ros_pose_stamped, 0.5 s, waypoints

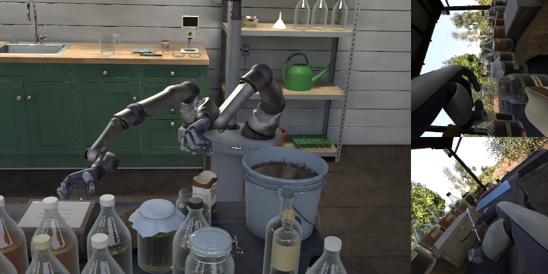R 883 -289 59, 82 55 -17, 56 -83 1, 64, tips 16 12 137, 26 93 138, 6 93 137, -16 94 134. L 808 144 244, 59 62 -52, -81 49 -33, 2, tips 17 -34 113, 25 -69 114, 5 -36 99, -11 -31 88. Camera 2185 616 856, -89 -30 -35, -33 94 3
right_pose: {position: {x: 0.8828, y: -0.2890, z: 0.0593}, orientation: {x: -0.732, y: -0.225, z: -0.617, w: 0.184}}
right_gripper: {position: 0.0640}
right_thumb: {thumb_x: 0.0165, thumb_y: 0.0125, thumb_z: 0.1370}
right_index: {index_x: 0.0263, index_y: 0.0927, index_z: 0.1377}
right_middle: {middle_x: 0.0055, middle_y: 0.0933, middle_z: 0.1374}
right_ring: {ring_x: -0.0156, ring_y: 0.0935, ring_z: 0.1336}
left_pose: {position: {x: 0.8079, y: 0.1441, z: 0.2443}, orientation: {x: -0.496, y: 0.715, z: 0.101, w: 0.482}}
left_gripper: {position: 0.0023}
left_thumb: {thumb_x: 0.0171, thumb_y: -0.0336, thumb_z: 0.1128}
left_index: {index_x: 0.0247, index_y: -0.0685, index_z: 0.1139}
left_middle: {middle_x: 0.0055, middle_y: -0.0364, middle_z: 0.0988}
left_ring: {ring_x: -0.0109, ring_y: -0.0310, ring_z: 0.0882}

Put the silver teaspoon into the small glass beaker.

right_pose: {position: {x: 0.8824, y: -0.2892, z: 0.0586}, orientation: {x: -0.732, y: -0.225, z: -0.616, w: 0.184}}
right_gripper: {position: 0.0752}
right_thumb: {thumb_x: 0.0165, thumb_y: 0.0045, thumb_z: 0.1371}
right_index: {index_x: 0.0270, index_y: 0.0997, index_z: 0.1377}
right_middle: {middle_x: 0.0055, middle_y: 0.1005, middle_z: 0.1374}
right_ring: {ring_x: -0.0162, ring_y: 0.1006, ring_z: 0.1336}
left_pose: {position: {x: 0.8079, y: 0.1439, z: 0.2443}, orientation: {x: -0.496, y: 0.715, z: 0.101, w: 0.482}}
left_thumb: {thumb_x: 0.0167, thumb_y: -0.0339, thumb_z: 0.1126}
left_index: {index_x: 0.0245, index_y: -0.0690, index_z: 0.1139}
left_middle: {middle_x: 0.0055, middle_y: -0.0364, middle_z: 0.0985}
left_ring: {ring_x: -0.0108, ring_y: -0.0310, ring_z: 0.0883}
